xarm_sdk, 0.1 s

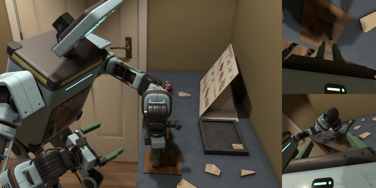R 455 -222 1088, 27 96 -7, 90 -28 -34, 110. L 545 -41 906, 0 2 -100, 56 -83 -2, 24. Base. Camera 906 -839 1662, -41 77 -48, 88 47 0
right.set_servo_cartesian([454.7, -221.8, 1088.2, -101.6, -69.7, -4.7])
right.set_gripper_position(850)
left.set_servo_cartesian([545.3, -41.1, 905.9, -179.0, -0.5, 34.3])
left.set_gripper_position(186)
base.move(0.0, 0.0, 0.0)

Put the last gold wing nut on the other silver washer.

right.set_servo_cartesian([454.7, -221.6, 1088.1, -101.6, -69.7, -4.7])
left.set_servo_cartesian([547.6, -44.7, 892.9, -179.7, -0.2, 34.3])
left.set_gripper_position(144)
